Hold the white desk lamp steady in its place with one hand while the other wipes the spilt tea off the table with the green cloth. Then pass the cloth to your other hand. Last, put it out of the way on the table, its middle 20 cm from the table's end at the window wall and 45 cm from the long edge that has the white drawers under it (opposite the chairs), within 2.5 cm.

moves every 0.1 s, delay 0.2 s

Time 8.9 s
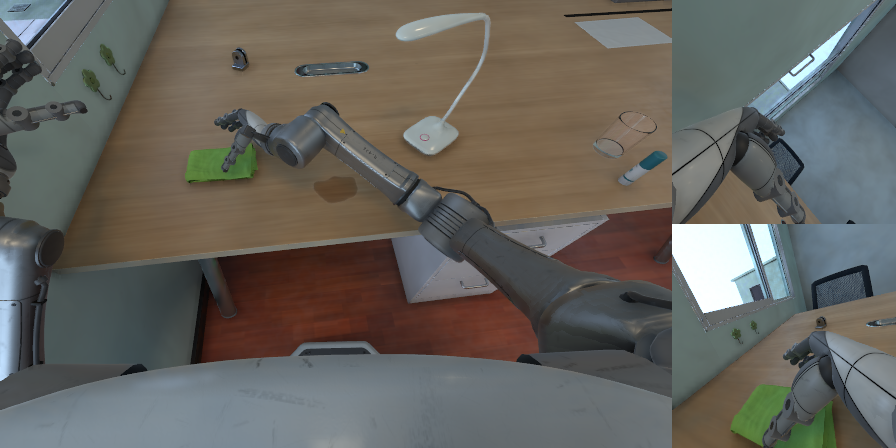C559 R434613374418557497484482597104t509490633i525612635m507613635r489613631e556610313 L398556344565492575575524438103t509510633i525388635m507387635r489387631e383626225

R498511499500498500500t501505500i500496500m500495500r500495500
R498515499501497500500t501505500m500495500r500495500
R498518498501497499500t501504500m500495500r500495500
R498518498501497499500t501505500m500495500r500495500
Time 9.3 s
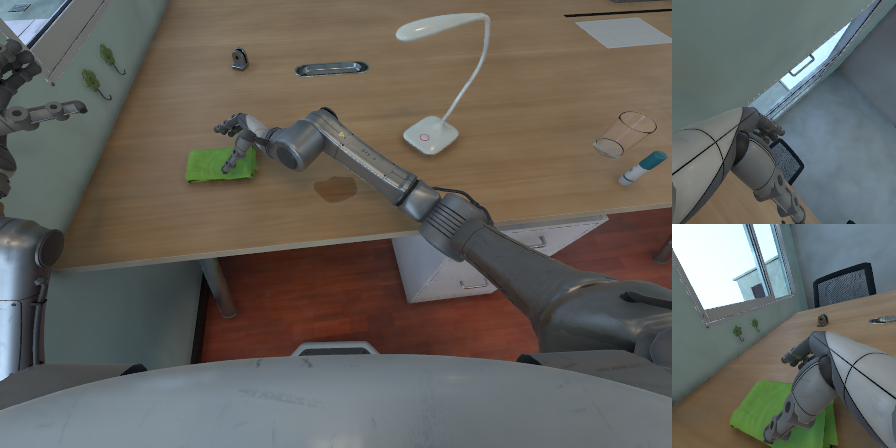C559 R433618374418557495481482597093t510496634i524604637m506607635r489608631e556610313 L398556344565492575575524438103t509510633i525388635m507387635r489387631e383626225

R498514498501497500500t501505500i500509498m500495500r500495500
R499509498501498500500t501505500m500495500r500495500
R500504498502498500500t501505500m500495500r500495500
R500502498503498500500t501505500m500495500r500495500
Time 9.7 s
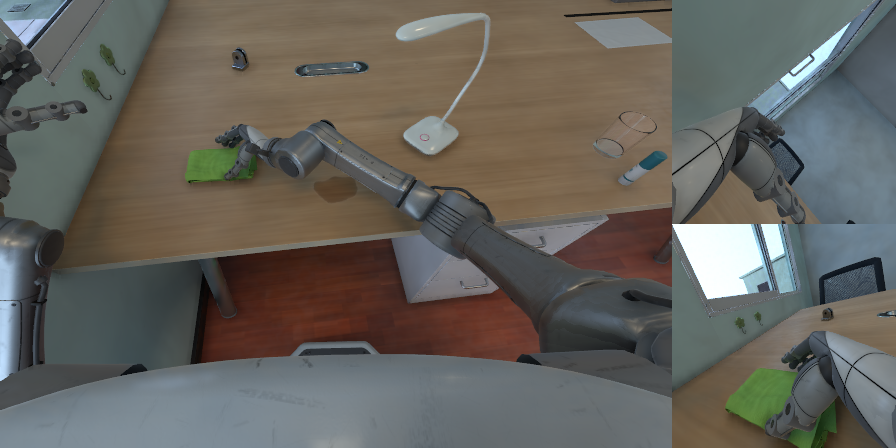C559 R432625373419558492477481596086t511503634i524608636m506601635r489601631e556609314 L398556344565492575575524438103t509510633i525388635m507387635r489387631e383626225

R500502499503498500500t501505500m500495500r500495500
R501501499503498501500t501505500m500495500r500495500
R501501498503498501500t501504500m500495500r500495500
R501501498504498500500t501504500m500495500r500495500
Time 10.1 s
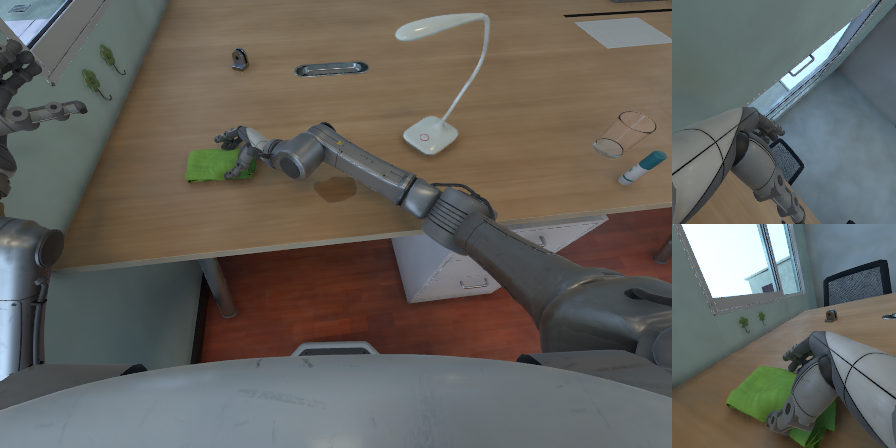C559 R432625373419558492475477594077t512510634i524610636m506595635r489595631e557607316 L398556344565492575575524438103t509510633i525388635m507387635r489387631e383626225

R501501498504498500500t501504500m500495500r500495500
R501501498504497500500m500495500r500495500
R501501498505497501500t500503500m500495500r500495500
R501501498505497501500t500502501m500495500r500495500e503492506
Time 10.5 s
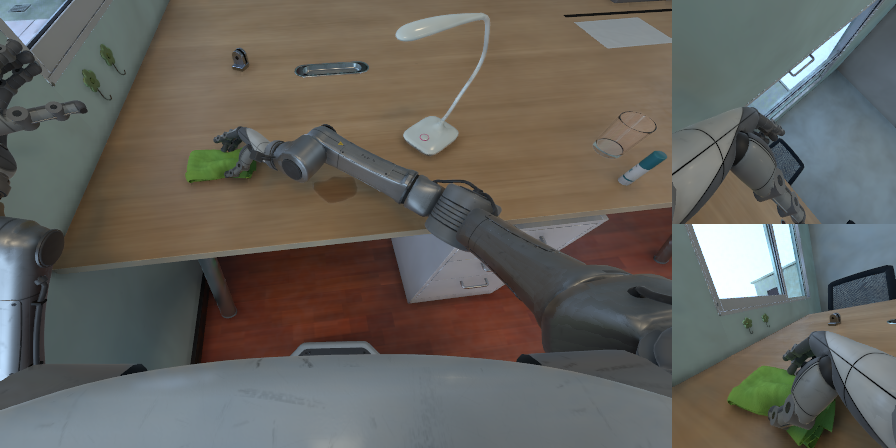C559 R432625373419558492471473592067t513516633i524610636m506588635r489589631e558605317 L398556344565492575575524438103t509510633i525388635m507387635r489387631e383626225

R501501498505496501500t500502501m500495500r500495500
R500501498505496500500t500501501m500495500r500495500
R500501498505497500500t500501500m500495500r500495500
R501501498505497501500t500501500m500495500r500495500
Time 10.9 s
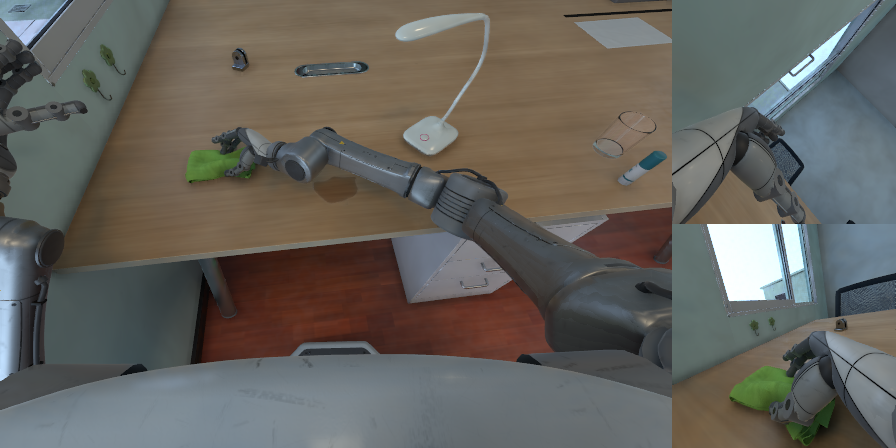C559 R432625372419558492468467589060t514521634i524610636m506583635r489584631e560602320 L398556344565492575575524438103t509510633i525388635m507387635r489387631e383626225

R501500498504497501500t500501500m500495500r500495500
R501500498504498500500t500501500m500495500r500495500
R501500497503498500500m500495500r500495500
R501499497503498500500t500501501m500495500r500495500
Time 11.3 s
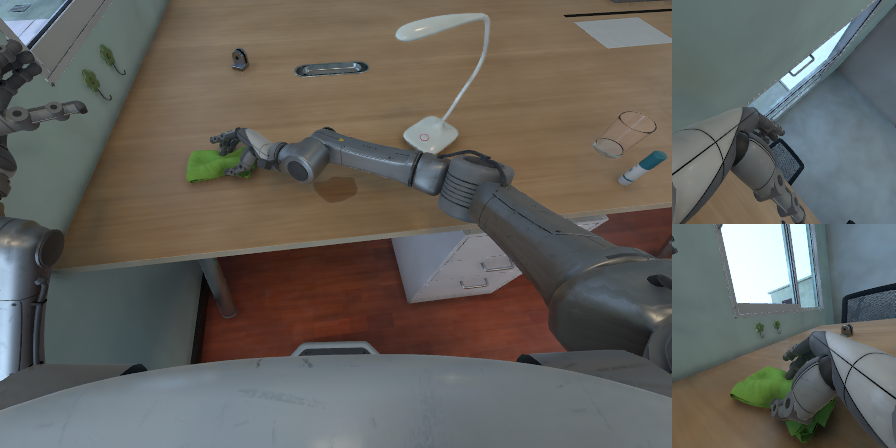C559 R432625372419558492464461585053t514524634i524610636m506576636r489579632e561594325 L398556344565492575575524438103t509510633i525388635m507387635r489387631e383626225

Rm500494500r500494500
R501500498501499500500t500501500m500494499r500494500
Rt500503500m500494499r500494500
R501499498m500494500r500494499
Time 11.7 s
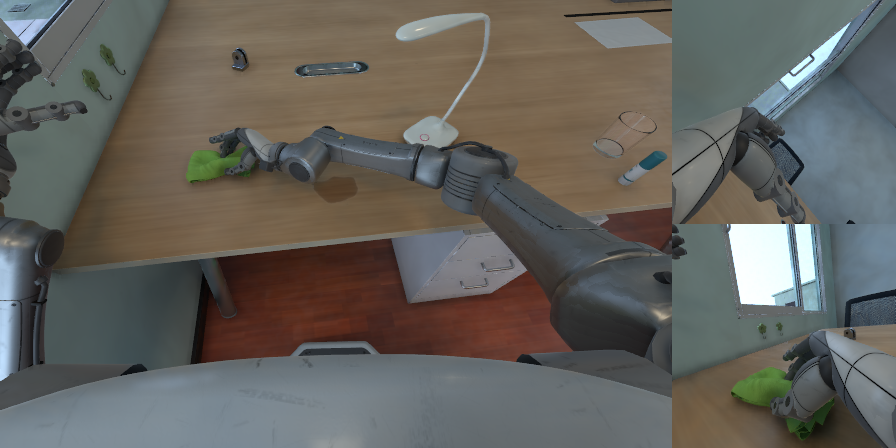C559 R432625372419558492463459583049t515526634i524610636m506572636r489574632e561592326 L398556344565492575575524438103t509510633i525388635m507387635r489387631e383626225

R500496498m500495500r500493499
R500491497t501503500m500494500r500493499
R500483496t501504500m500493499
R501475496m500493499r500495500e503509495
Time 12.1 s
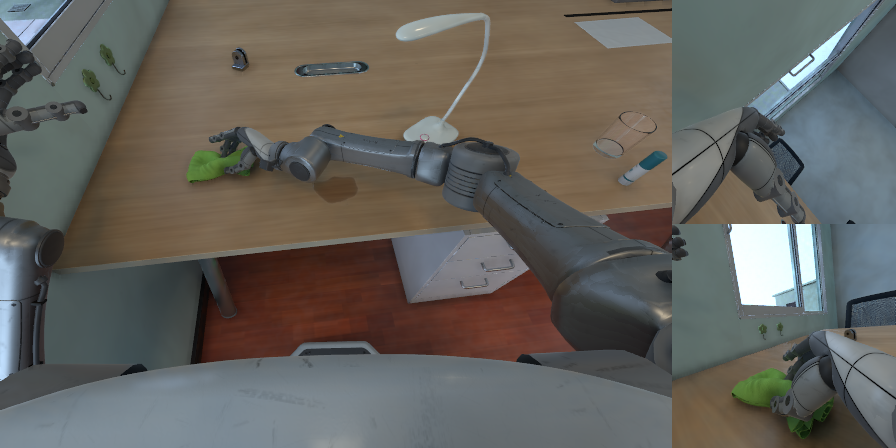C559 R432624371419559492462459583045t515527634i524610636m506566636r489566631e562591326 L398556344565492575575524438103t509510633i525388635m507387635r489387631e383626225

R501471497t501505500m500493499r500495500e502509495
R501471497t501506500m500492499r500495500e501506497
R501477497t500501499m500492498r500495500e500502499
R501485498501500501500t501511497i500497501m500494497r500516500
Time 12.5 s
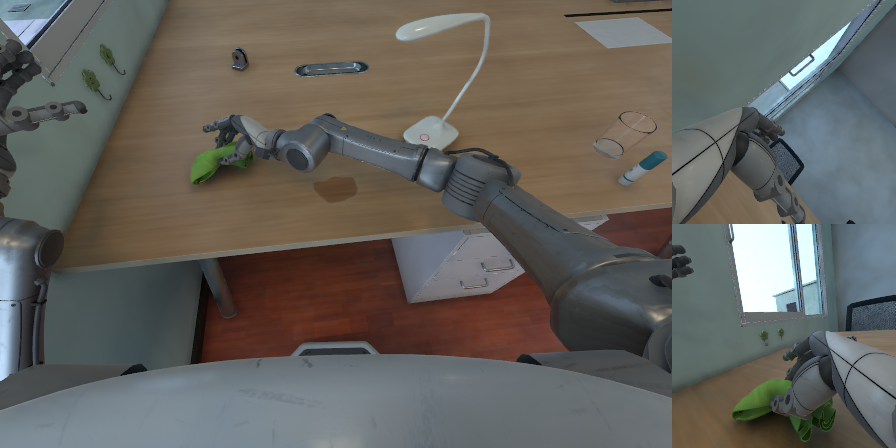C559 R432613371419559492462459583042t515528635i524610635m507562637r489561631e563595324 L398556344565492575575524438103t509510633i525388635m507387635r489387631e383626225

R501492499t503528491i500486503m499490494r500519500
Rt505542483i499477503m499486492
Rt505541481i499478502m499483491
Rt504534483
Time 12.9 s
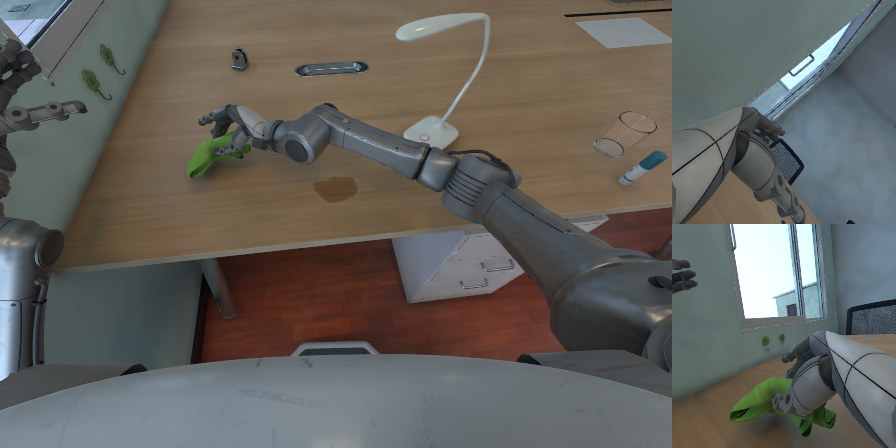C559 R432609371419558493462458582027t517538633i524596638m507565638r489577632e563595324 L398556344565492575575524438103t509510633i525388635m507387635r489387631e383626225

Rt503529485i500494500
Rt503527486m497476490
R500499497t503527486
Rt505537483i500488495m498469489r500496500
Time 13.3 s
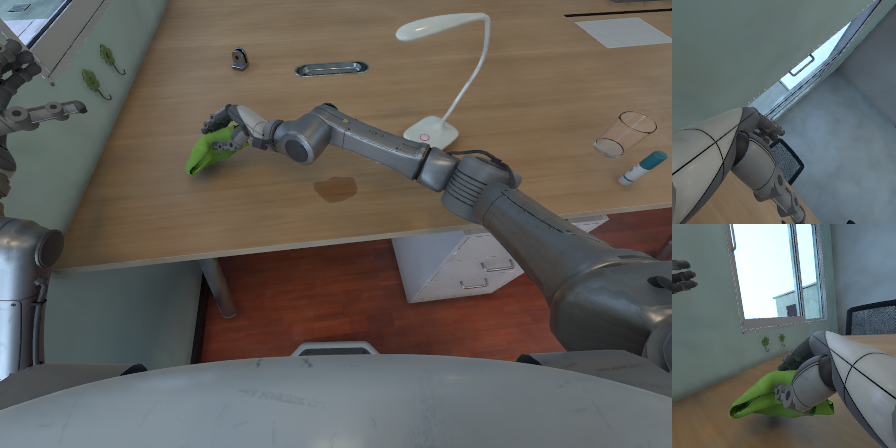C559 R432609371419558493462458582014t518545631i524583639m507569639r489578632e563595324 L398556344565492575575524438103t509510633i525388635m507387635r489387631e383626225

Rt503531486r500493500
Rt503527487m501469487r500490500
Rt503526485i499490497r500489500
Rt503526484
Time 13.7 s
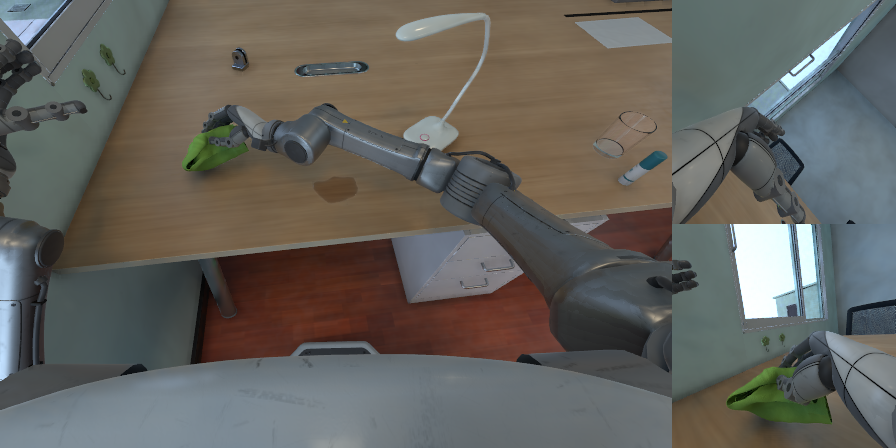C559 R432609370419558493462458582002t520558629i524581636m506571643r489574632e563596324 L398556344565492575575524438103t509510633i525388635m507387635r489387631e383626225

Rt503526484m498466484r500494499
Rt503525484
Rt503525484
Rt503525484
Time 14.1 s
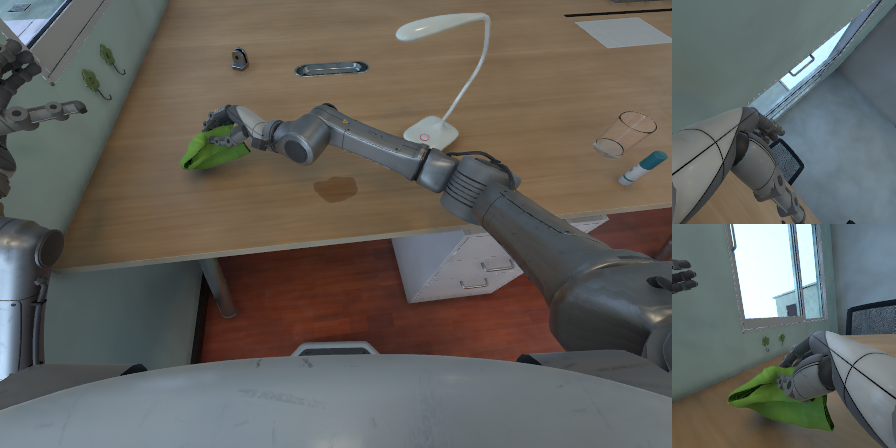C559 R432609370419558493462458583002t520559629i524582636m507572643r489568633e563596324 L398556344565492575575524438103t509510633i525388635m507387635r489387631e383626225

R501498498t503525484
Rt503525484
Rt503525484
Rt503525484
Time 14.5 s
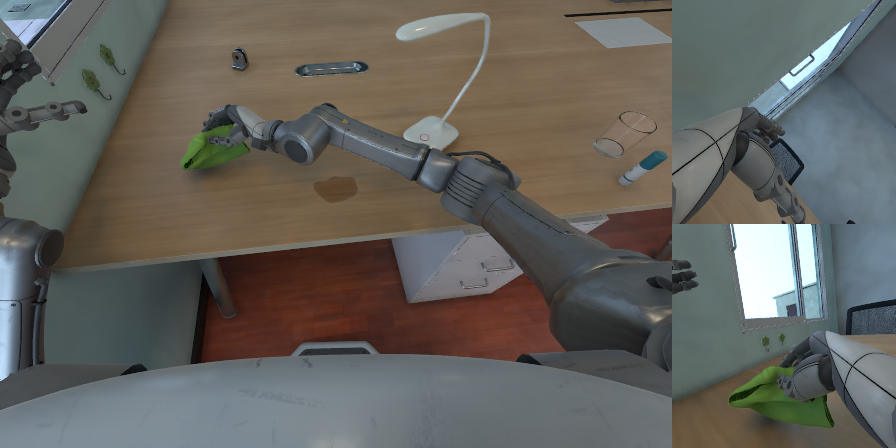C559 R432609370419558493462458582002t520559629i524582636m507572643r489568633e563596323 L398556344565492575575524438103t509510633i525388635m507387635r489387631e383626225

Rt503525484
Rt503525484
Rt503525484
R504499496t503525484 L504501502
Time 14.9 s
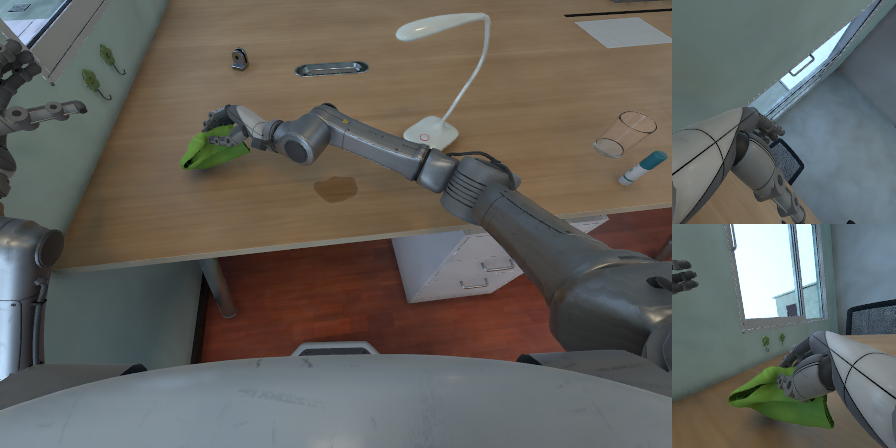C559 R432609370419558493462458583002t520559629i524582636m507572643r489568633e563596323 L398556344565492575575524438103t509510633i525388635m507387635r489387631e383626225

R510499493t503525484 L508504506500501501500
R520500488499501501500t503525484 L514509513499503502500
R530500483499502502500t503525484 L520514521498504502500
R540500478500503502500t503525484 L527519528498506503500
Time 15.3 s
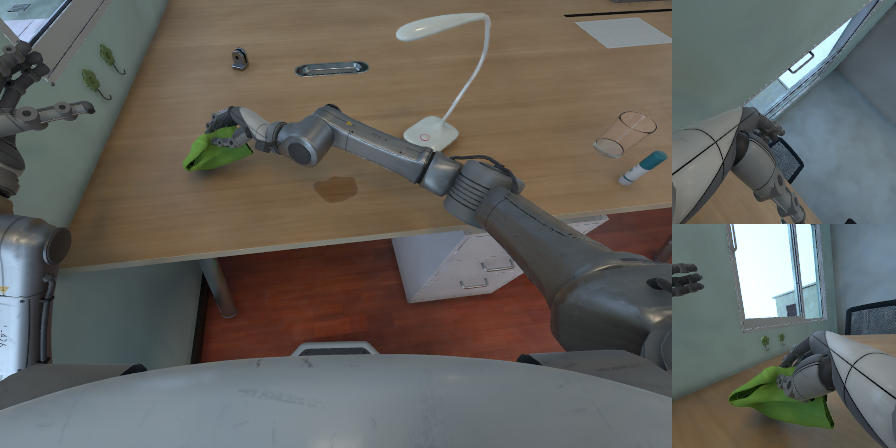C559 R435609369419558493463458583002t520559629i524582636m507572643r489568633e565597322 L400557346566492574574524437103t509510633i525388635m507387635r489387631e384627226

R546500474500503502500t503525484e537532466 L533522532497507503500
R548501472499504502500t503525484e538530462 L535523533497507504500
R548501471499505502500t503525484 L537523533497508504500
R548501471500505501500t503525484 L538522533496509505500
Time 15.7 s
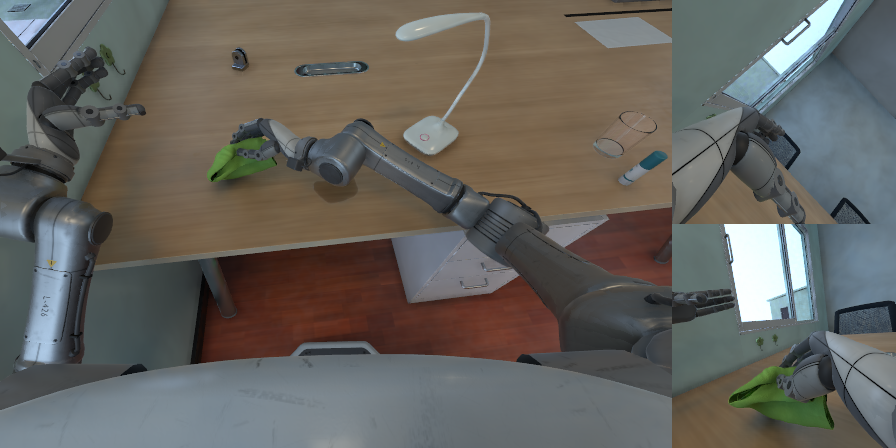C559 R454610358417556498469457585002t520559629i524582636m507572643r489568633e582614306 L414568360574498567566525429103t509510633i525388635m507387635r489387631e387629238

R548501471499505500500t503525484 L540520532496510505500
R548500471499505500500t503525484 L542517529496511506500
R548500471499506500500t503525485 L545515527496512506500
R548501470499507499500t503525485 L547512524496513506500
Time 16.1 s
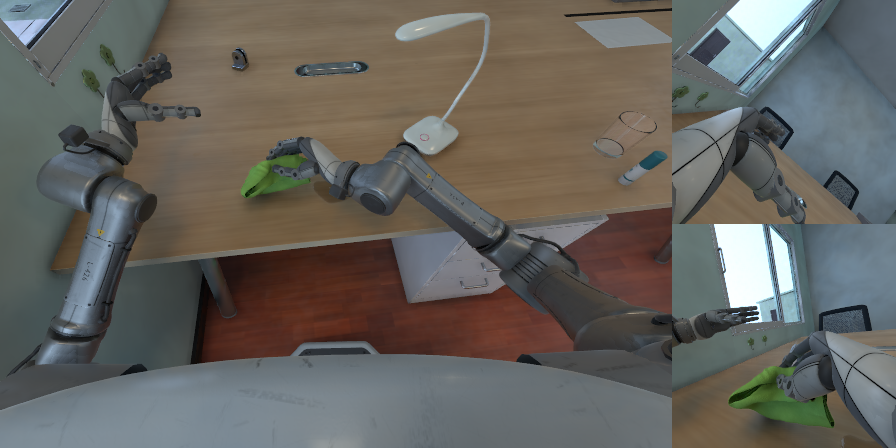C559 R472610348417555504476458588002t520559629i524582636m507572643r489568633e594620292 L429576372582505557554525420103t509510633i525388635m507387635r489387631e386628248

R547501470499507499500t502525484 L549509521496513507500
R544500472500507499500t503525484r500496499 L551506518496514508500e486473542
R538500476500506499500t503525484i500488497 L552503515496516508500e485468545
R528501481499505499500t502525484e513503463 L553501511496516508500e488466546
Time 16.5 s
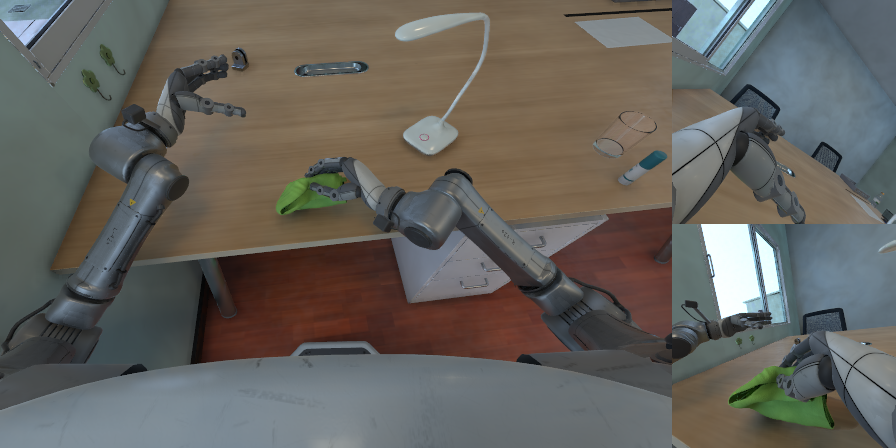C559 R494611334419556514487458590002t520559629i524582636m507573643r489568633e611624266 L453582382591518537533525409103t509510633i525388635m507387635r489387631e382619268

R518501487499504499500t502525484e501508469 L554500509496516508500e493464548
R510499493t502525484e497506482 L554499507497516509500
Rt502525484 L555499506498517509500
Rt502525484 L555501507498516509500
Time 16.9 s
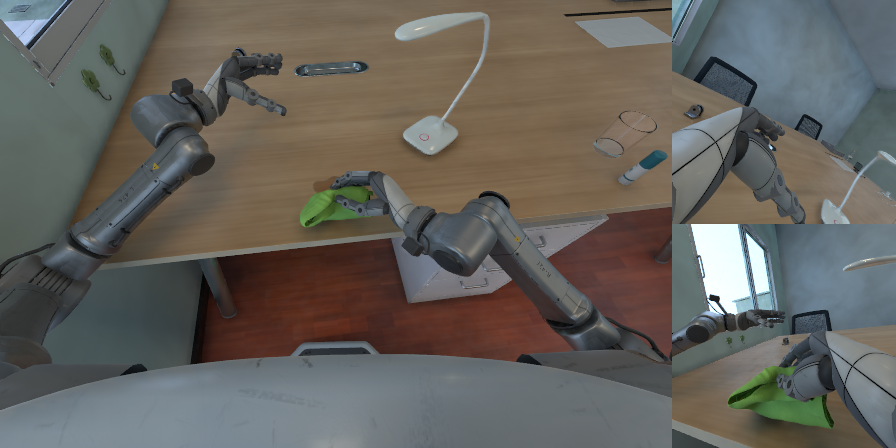C559 R503611329420558518491459591002t520559629i525582636m507573643r488568633e614625253 L477583385594530514507523403103t509510633i525388635m507387635r489387631e380605288

Rt502525484 L555502507498515509500
Rt502525484 L555505508498515508500
Rt502525484 L554507510498514508500
Rt502525484 L552510513499513508500
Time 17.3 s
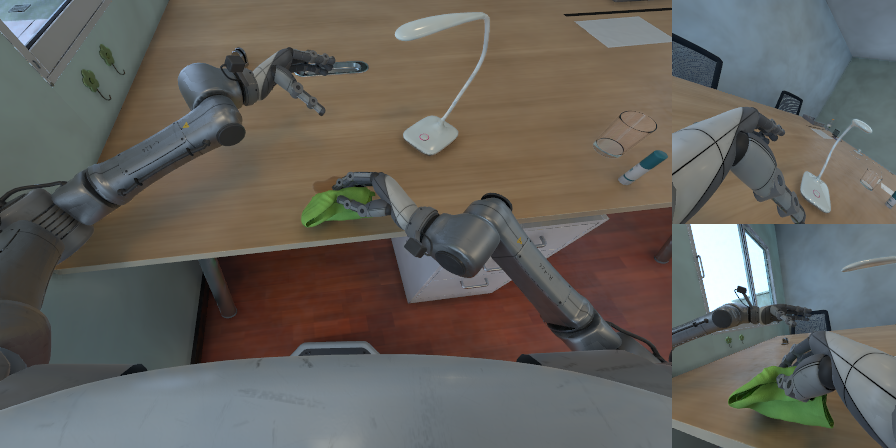C559 R503611329420558518491459591002t520559629i525582636m507573643r488568633e614625253 L500586388591541491481519404103t509510633i525388635m507387635r489387631e386588308

Rt502525484 L552513515499513508500
Rt502525484 L550517518500511508500
Rt502525484 L549518519500510508500
Rt502525484 L547521520500510507500
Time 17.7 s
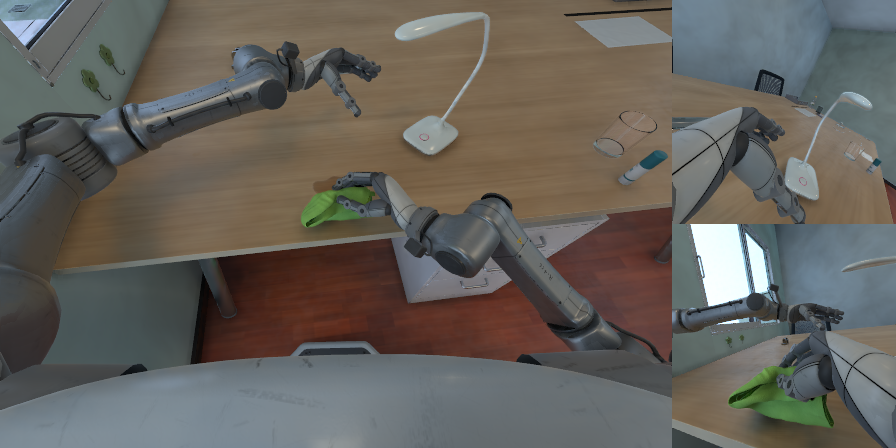C559 R503611329420558518491459591002t520559629i525582636m507573643r488568633e614625253 L520592392583549475463515408103t509510633i525388635m507387635r489387631e398574322

Rt502525484 L546522522500509506500
Rt502525484 L542522521500508506500
Rt502525484 L537519518501506505500
Rt502525484 L527515513501504504500
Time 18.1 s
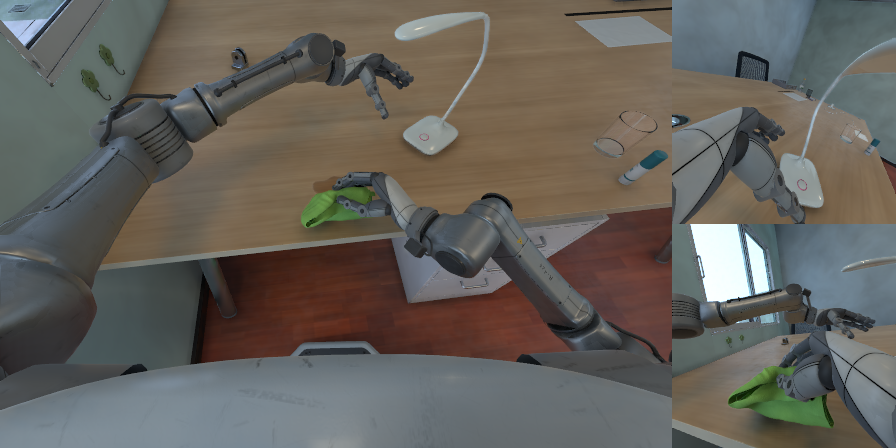C559 R503611328420558518491460591002t520559629i525582636m507573643r488568633e614625252 L541603402573557462447510416103t509510633i525388635m507387635r489387631e434574332

Rt502525484 L517510508500503503500
Rt502525484 L508505503
Rt502525484
Rt502525484
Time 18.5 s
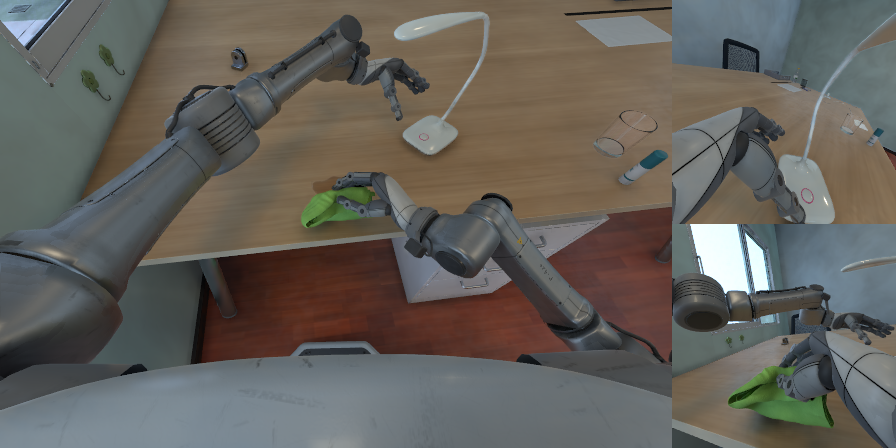C559 R503611328420558518491459591002t520559629i525582636m507573643r488568633e613625252 L549608406568559458442508419103t509510633i525388635m507387635r489387631e454570332

Rt502525484
Rt502525484
Rt502525484
R499500499t502525484
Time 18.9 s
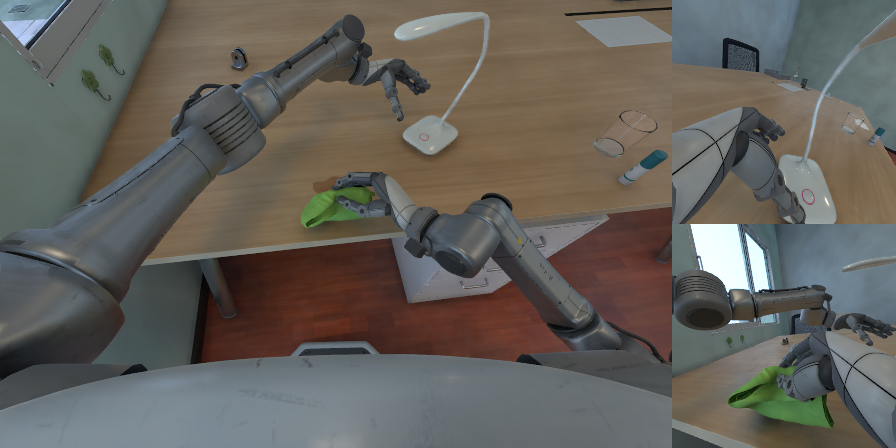C559 R503611328420558518491459591002t520559629i525582636m507573643r488568633e613625253 L550608406568560458443508418103t509510633i525388635m507387635r489387631e457569332

R498500500t502525484 L498497496
Rt502525484
R499499500t502525484
Rt502525484 L498498498
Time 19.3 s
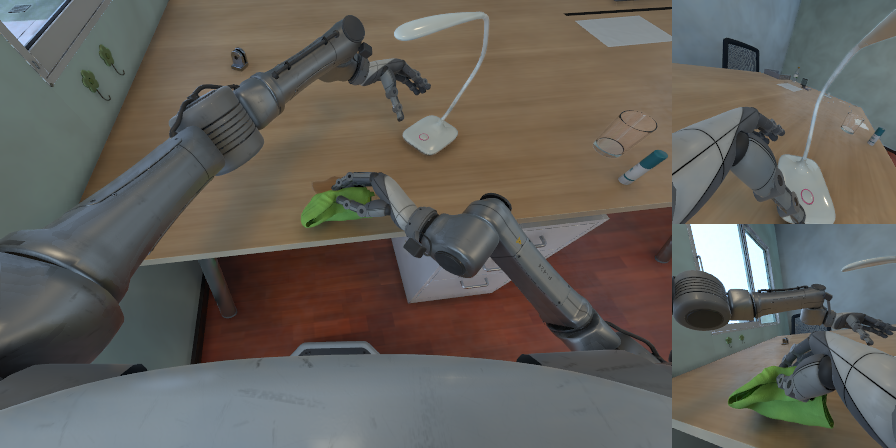C559 R503611329420557518491459591002t520559629i525582636m507573643r488568633e613626253 L549608406568560458443508418103t509510633i525388635m507387635r489387631e456570332

Rt502525484
Rt502525484
Rt502525484
Rt502525484 Lt499505498i500494497m500497498r500499500
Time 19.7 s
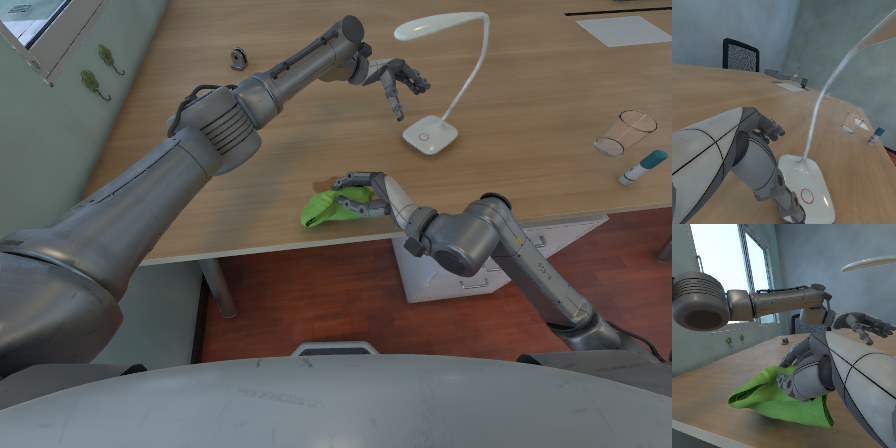C559 R503611329420558518491459591002t520559629i525582636m507573643r488568633e613625253 L549608406568560458443508418103t509510633i525388635m507387635r489387631e455570332

Rt502525484 Lt498514494i500484492m500489494r500493496
Rt502525484 Lt497523487i500477485m500478486r500484490
Rt502525484 Lt498524484i500477481m500477483r500476483
Rt502525484 Li500486487m500481484r500478482
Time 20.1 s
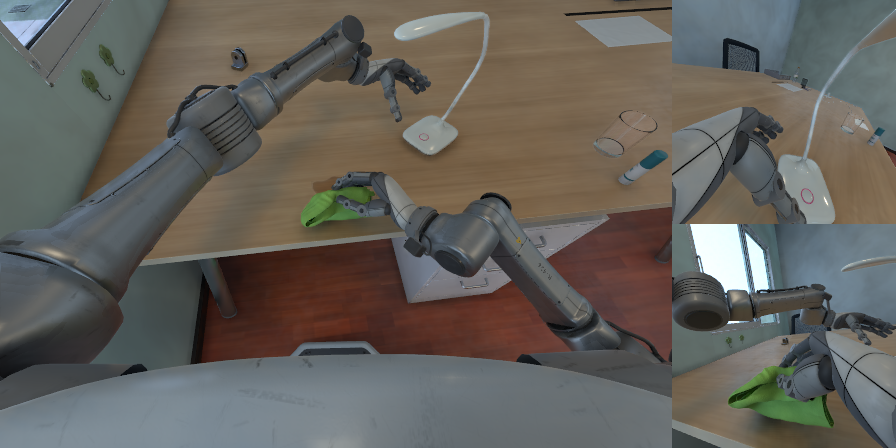C559 R503611329420558518491459591002t520559629i525582636m507573643r488568633e613625253 L549608406568560458443508418103t507524627i525373627m507376629r489379627e455570332

Rt502525484 Li500492491m500490490
Rt502525484 Lt500503496r500494493
Rt502525484
Rt502525484 L500499497i500501500m500501500r500500499
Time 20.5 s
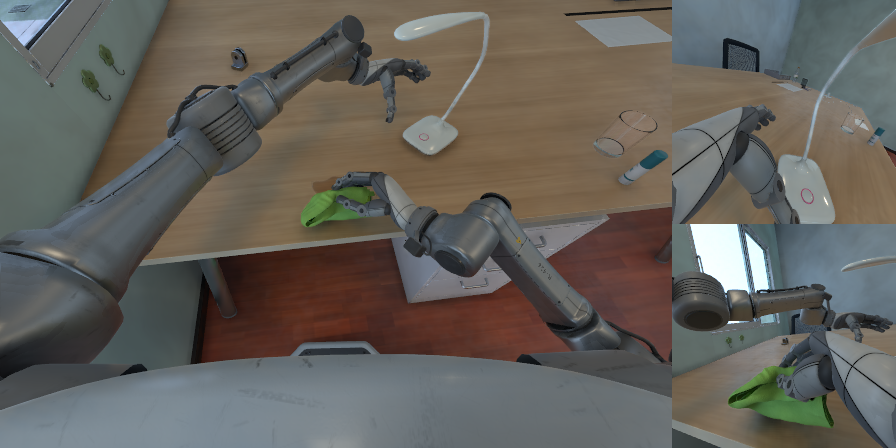C559 R503611329420558518491459591002t520559629i525582636m507573643r488568633e613625253 L549608406568560458443508418103t506539615i525358613m507357613r489358609e455570332

Rt502525484 L502501496i500501501m500501501r500501501
Rt502525484 L505504495
Rt502525484 L510509493r500500501
Rt502525484 L515514490
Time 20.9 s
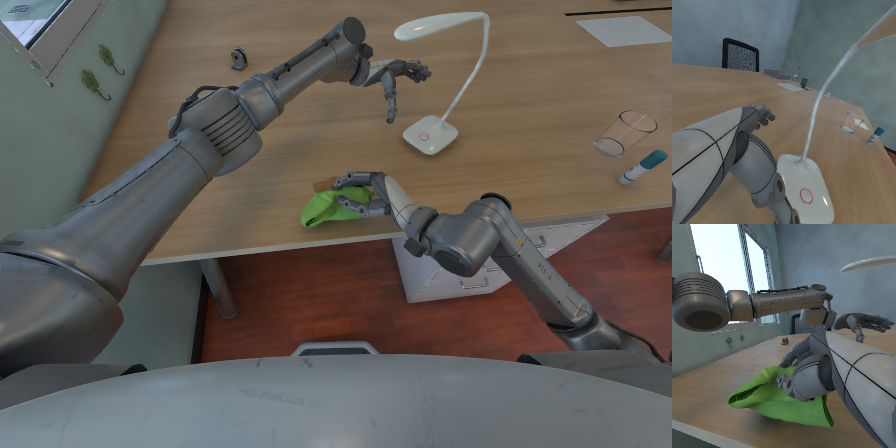C559 R503611329420558518491459591002t520559629i525582636m507573643r488568633e613625253 L550609405568560458443508418103t506538615i525359613m507358613r489358609e455570332

Rt502525484 L519517488500500499500
Rt502525484 L519519489
Rt502525484 L516518490
Rt502525484 L512514493501500500500
